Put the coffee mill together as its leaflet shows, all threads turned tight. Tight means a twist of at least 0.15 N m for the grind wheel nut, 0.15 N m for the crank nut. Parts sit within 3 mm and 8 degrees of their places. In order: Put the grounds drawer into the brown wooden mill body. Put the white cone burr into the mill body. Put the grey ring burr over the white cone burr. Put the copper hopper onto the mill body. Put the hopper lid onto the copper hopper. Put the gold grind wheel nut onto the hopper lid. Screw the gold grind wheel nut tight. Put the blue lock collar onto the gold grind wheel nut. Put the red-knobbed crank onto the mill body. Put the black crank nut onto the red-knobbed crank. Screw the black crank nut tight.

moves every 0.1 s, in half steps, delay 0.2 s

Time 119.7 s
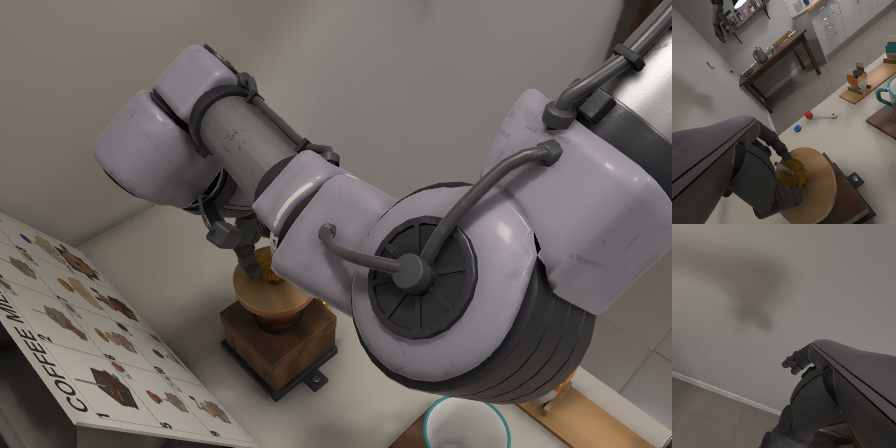C545 R640575501500600500448500585096t515488623i526605624m505606625r484606622l460602603e713477452 L484633367499600500427500432021t517479625i523429627m505455565r488457557l472460551e516562296

Lt500521496i502482496m500500505r500501506l500501505
Ll500501504
Lr500501503
L500498500t500498501i500501500
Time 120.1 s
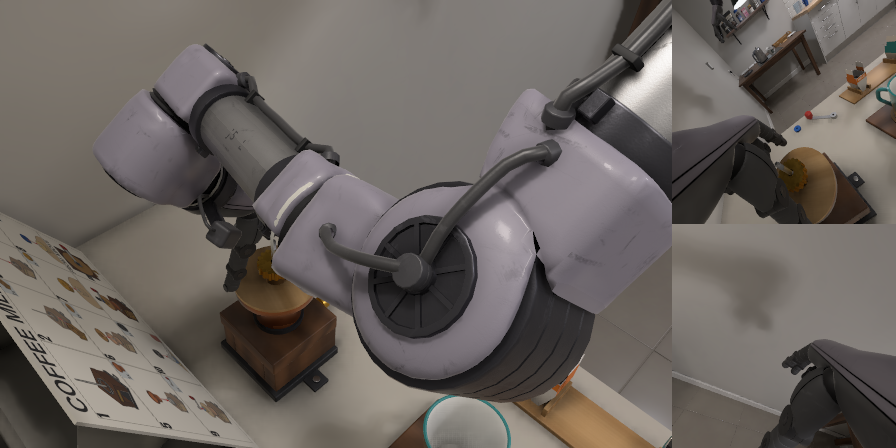C545 R640575501500600500448500585096t515488623i526605624m505606625r484606622l460602603e713477452 L484633367499600500426500433068t515510624i526398626m505456573r489459564l473462558e516562297

L503480506t500493501i500504500
L507460517t500490501i499507500
L511460544t500489501i499506499
L521474572t500490500i500505498
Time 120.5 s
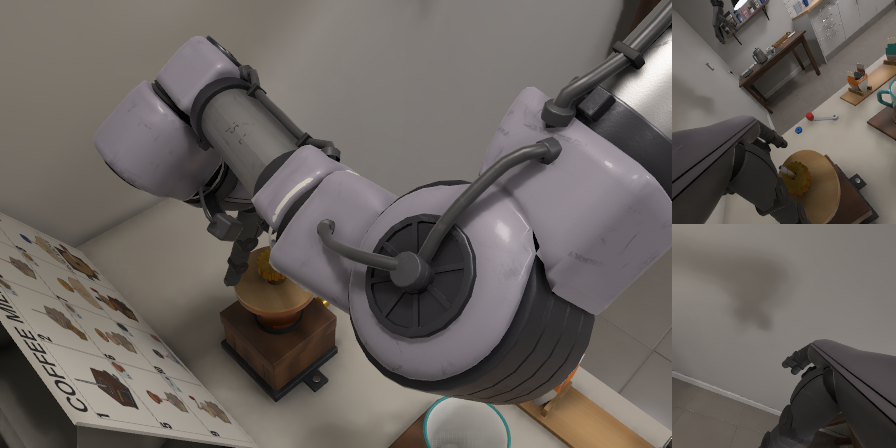C545 R640574501500600500448500585096t515488623i526605624m505606625r484606622l460602603e713477452 L485630368499600500426500433063t515508624i525403627m505456574r489460566l473462559e516562296

L537500580t500495499i500506497
L550524572500498500500t500497496i500508493
L559548551t500495492i499509489
L561562534t500492488i500509487
